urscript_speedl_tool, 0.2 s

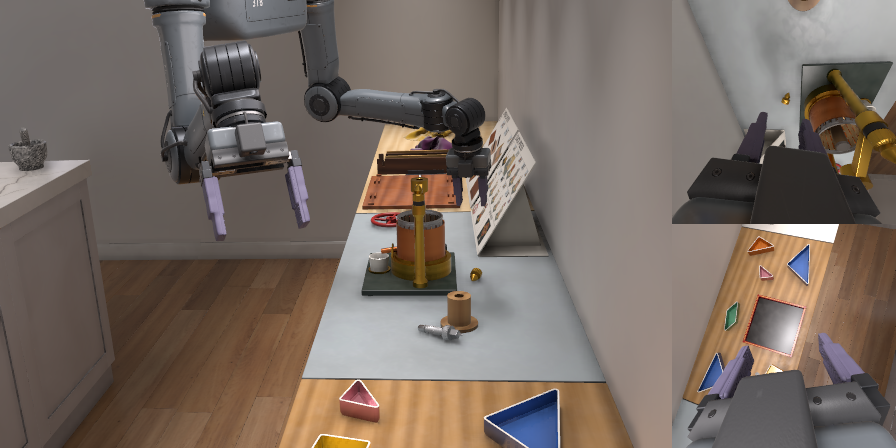R -107 282 904, 18 84 -51, -95 0 -32, 94. L 292 513 1743, 10 98 18, -94 3 35, 46. Base. Camera 758, -2 30 95, 100 5 0

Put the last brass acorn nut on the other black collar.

speedl(in_tool([0.000, 0.000, 0.000, 0.00, 0.00, 0.00]), a=5) # right
rq_move(0) # right
speedl(in_tool([-0.063, 0.028, 0.223, -0.01, -0.11, 0.20]), a=5) # left
rq_move(129) # left
set_base([0.000, 0.000, 0.00])
